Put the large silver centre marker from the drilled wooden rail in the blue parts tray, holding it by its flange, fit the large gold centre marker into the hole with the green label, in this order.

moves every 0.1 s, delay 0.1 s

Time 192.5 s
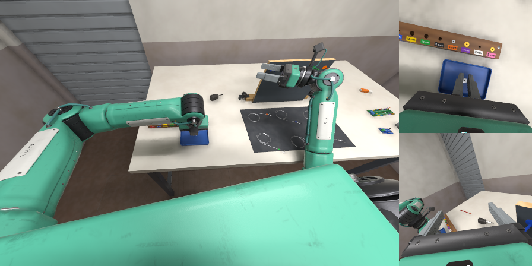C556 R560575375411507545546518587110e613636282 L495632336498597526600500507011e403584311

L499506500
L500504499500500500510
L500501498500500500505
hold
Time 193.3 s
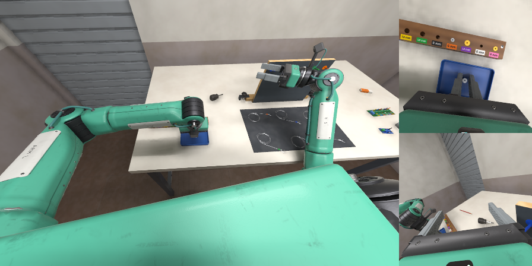C556 R560575375411507545546518587110e613636282 L495635336498597526600500507016e403585310

L499488499
L499477502
L496476517
L493481533
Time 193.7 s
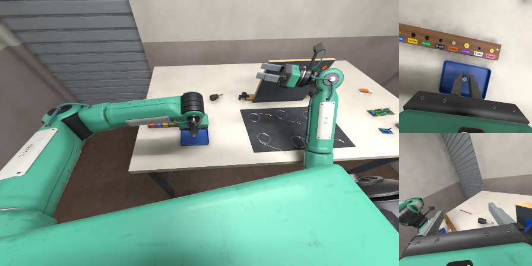C556 R560575375411507545546518587110e613636282 L494628339498597526600500507016e403582312

L491490543
L491497543
L493505531500501499500
L496509516
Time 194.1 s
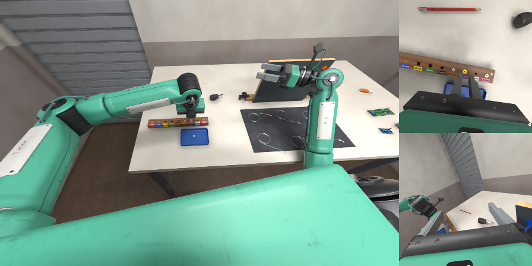C556 R560575375411507545546518587110e613636282 L491626356499597525600500506016e403579312

L498509505
L499506501
hold
hold
